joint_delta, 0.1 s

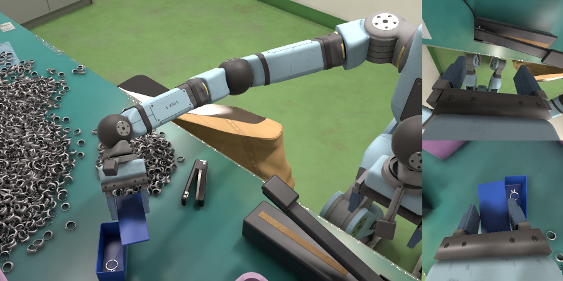R joints 75 39 -54 46 -76 73 -58, 845 -432 114, 40 63 -66, 84 -54 -1, 57. L joints 93 7 -65 74 86 -115 66, 633 -2 272, 0 0 -100, 0 -100 0, 94. Torso joints 79. Camera 1135 64 851, -53 -48 -69, -67 74 0

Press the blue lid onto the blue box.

R531447496394480465493490
